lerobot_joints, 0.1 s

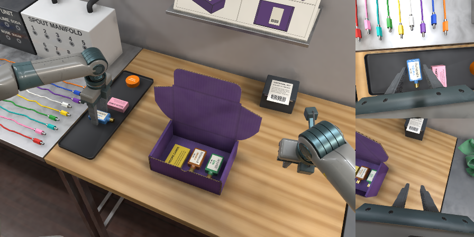R joints 111 53 -94 106 -91 80 -138, 666 -292 1005, 41 9 -91, 21 -98 0, 38. L joints 112 44 -119 82 101 -85 128, 679 396 881, -1 14 -99, 100 8 0, 57. Torso joints 564. Base. Camera 58 -248 1785, 60 31 -74, 44 -90 -2
{"right_j1.pos": 111.5, "right_j2.pos": 53.2, "right_j3.pos": -94.1, "right_j4.pos": 106.2, "right_j5.pos": -90.7, "right_j6.pos": 80.2, "right_j7.pos": -138.2, "right_grip.pos": 30, "left_j1.pos": 112.3, "left_j2.pos": 43.7, "left_j3.pos": -118.7, "left_j4.pos": 82.4, "left_j5.pos": 101.0, "left_j6.pos": -84.6, "left_j7.pos": 128.5, "left_grip.pos": 44, "t1.pos": 564.4, "forward.pos": 0.0, "left.pos": 0.0, "turn_left.pos": 0.0}

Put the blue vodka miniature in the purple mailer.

{"right_j1.pos": 111.5, "right_j2.pos": 53.2, "right_j3.pos": -94.1, "right_j4.pos": 106.1, "right_j5.pos": -90.7, "right_j6.pos": 80.2, "right_j7.pos": -138.2, "right_grip.pos": 30, "left_j1.pos": 112.2, "left_j2.pos": 43.7, "left_j3.pos": -118.7, "left_j4.pos": 82.2, "left_j5.pos": 101.1, "left_j6.pos": -84.7, "left_j7.pos": 128.3, "left_grip.pos": 39, "t1.pos": 564.4, "forward.pos": -0.2, "left.pos": -0.1, "turn_left.pos": 0.0}
